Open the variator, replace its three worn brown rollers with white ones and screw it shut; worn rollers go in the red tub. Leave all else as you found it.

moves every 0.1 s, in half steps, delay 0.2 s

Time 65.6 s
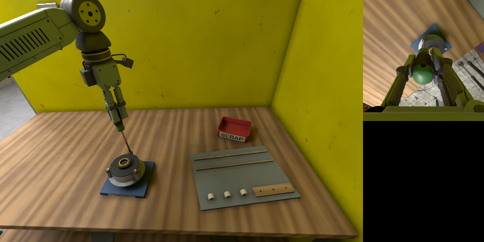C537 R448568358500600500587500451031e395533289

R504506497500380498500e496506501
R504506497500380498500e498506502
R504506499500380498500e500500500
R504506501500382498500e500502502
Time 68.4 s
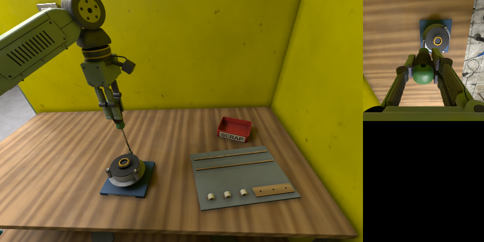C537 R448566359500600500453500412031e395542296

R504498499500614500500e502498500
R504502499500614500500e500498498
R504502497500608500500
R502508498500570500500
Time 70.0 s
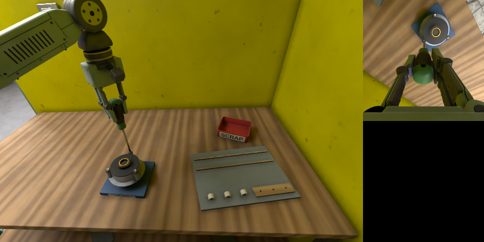C537 R449568359500600501446500416031e395535291

R498506498498380498500e498502498
R498506498498382498500e496504499
R499506496500384500500e496502499
R501506496500382500500e496502499
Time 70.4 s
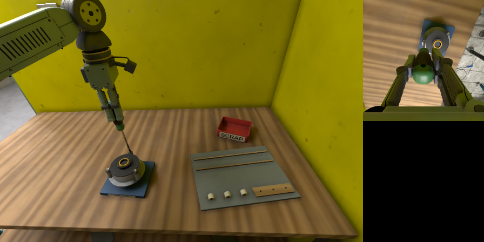C537 R448568358500600500540500408031e395533290

R501506496500380498500e496506501
R502506498500380498500e498502498
R502506498500382498500e498504500
R502506498500382498500e498500498
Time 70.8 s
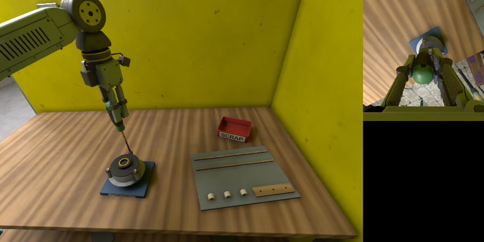C537 R448568357500600501592501462031e395533289

R504506499500380498500e499506504
R504506499500384498500
R504506501500380498500e500502502
R504506501500382498500e499508506
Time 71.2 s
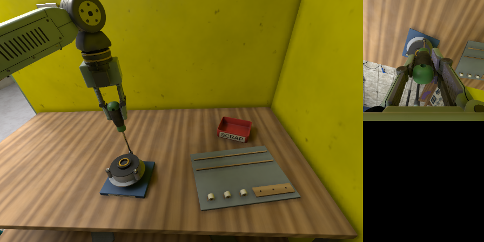C537 R449568357500600501584500555031e395532289

R505506503500384498500e499508506
R502504502500392498500
R502498502500432500500
R500492502500480500500
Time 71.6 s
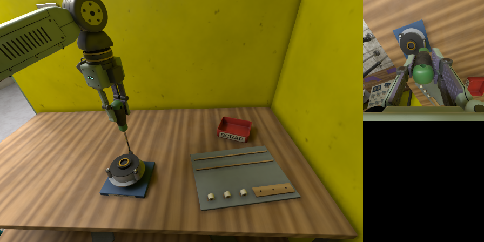C537 R449568357500600500515500599031e395532289

R500492500500542500500
R498494498500590500500
R496498499500610500500
R496500499498616500500
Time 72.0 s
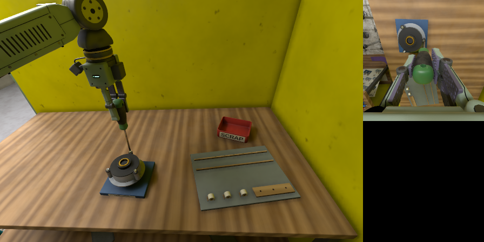C537 R449566357500600500528500596031e395534290

R498500498500618500500
R498500500500616500500
R496500501500614502500
R496500503500614500500e500504502
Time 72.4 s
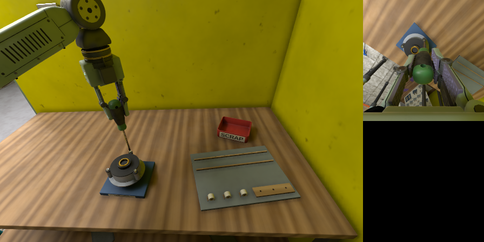C537 R449566357500600500595500531031e394541294

R498500502500614500500
R498498502500616500500e502496500
R499500504500618500500e502496500
R499500504500618500500e502500502
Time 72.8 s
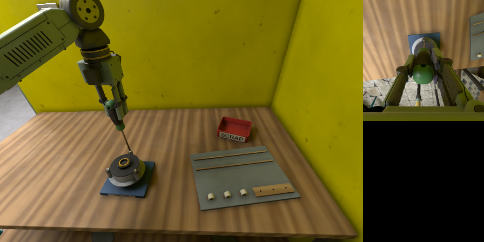C537 R448566357500600500591500459031e394542295

R501500504500616500500e502498502
R503500504500616500500
R502498502500616500500e502496500
R502500502500618500500
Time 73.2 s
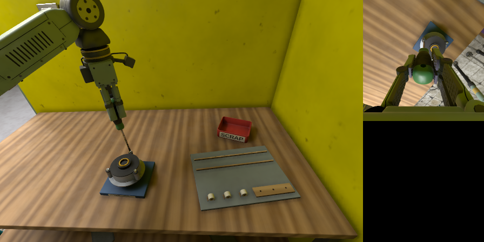C537 R448566358500600500517500401031e395542295

R502498502500614500500e504494497
R502500502500614500500e502496500
R502498502500616500500e502498500
R504500499500616500500e502498500
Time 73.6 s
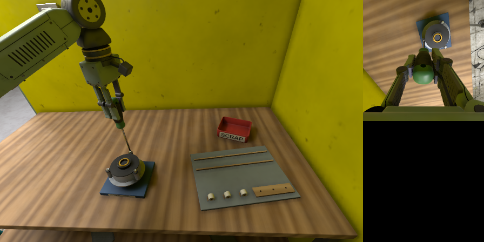C537 R449566359500600500435500424031e395541295

R504502499500614500500
R504504499500606500500e500498500
R502508500500568500500
R500510498
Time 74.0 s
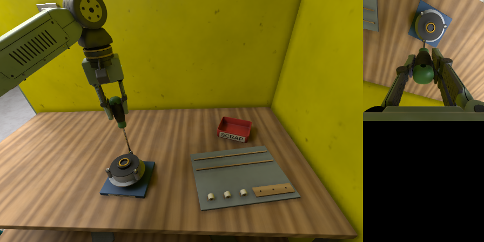C537 R449567359500600500401500488031e395542296

R500508498500504500500
R500506500
hold
hold
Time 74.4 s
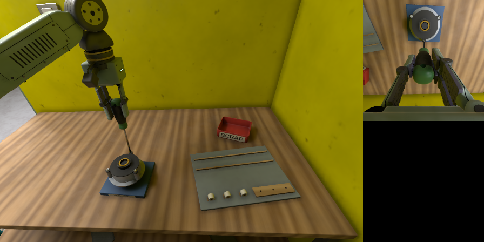C537 R449568358500600501400500509031e395542295

R498506502500452500500e498484488
R498506502500402500500
R496506503500382500500
R496506501500382500500
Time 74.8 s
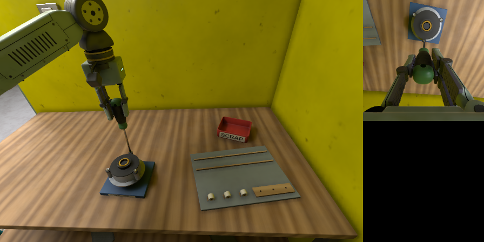C537 R449568359500600500403500475031e395539294

R496506501500384498500
R496506499500382500500e501486490
R498506498498382500500e499494494
R498506498498382500500e498504500
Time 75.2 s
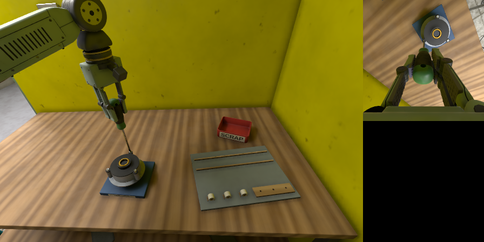C537 R448567359500600501466501406031e395534290

R498506498500382498500
R499506496500382500500e496504499
R501506496500384500500e494510503
R500506498498384498500e496506501
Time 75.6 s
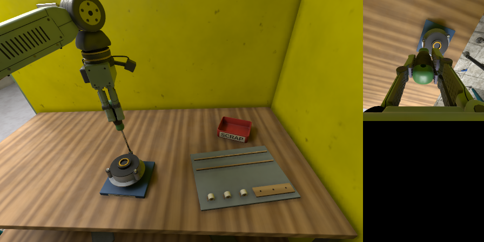C537 R448567358500600501541501409031e395533289

R500506498500382498500e498500498
R502506498500382498500e498500498
R504506497500382500500e496508503
R504506497500382498500e498502500
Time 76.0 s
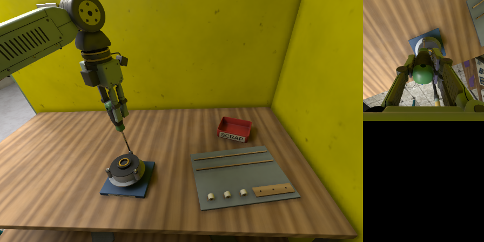C537 R448567357500600500598500482031e395533289

R504506499500382498500e498502500
R504506499500382498500e500500500
R504506501500384498500e499506504
R504506501500380498500e500500500
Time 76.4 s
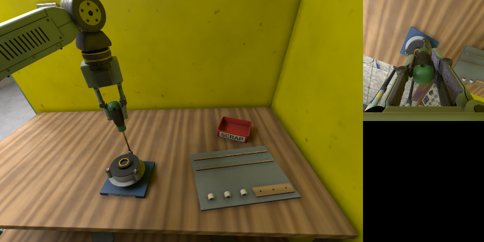C537 R449567357500600500584500554031e395533289

R504506501500382498500e501504504
R504504501500390500500
R502498502500430500500e504492497
R500494502500480498500
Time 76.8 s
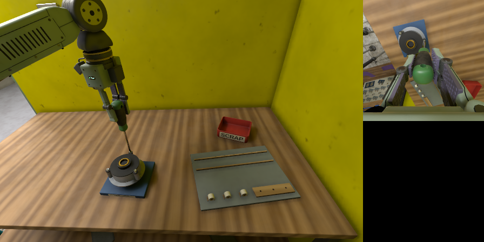C537 R450567357500600500509500600031e396532289

R498492500500542498500
R498494498500590500500
R498498498500610502500
R498498498500616502500e498520512
